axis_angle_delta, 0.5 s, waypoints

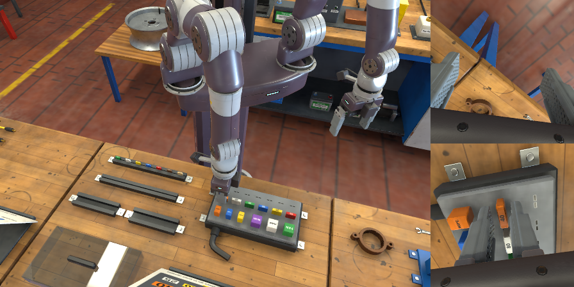R 351 -152 73, 0 0 -100, -83 55 0, 22. L 318 253 216, 0 0 -100, 0 100 0, 94. Base. Camera 816 -320 855, -64 20 -74, 29 96 0

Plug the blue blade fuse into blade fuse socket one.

right position: -13.4 -12.4 0.5; gripper: 2.6
left position: 0.0 0.0 0.0; rotation: 0.34 -0.94 -0.02 0.1
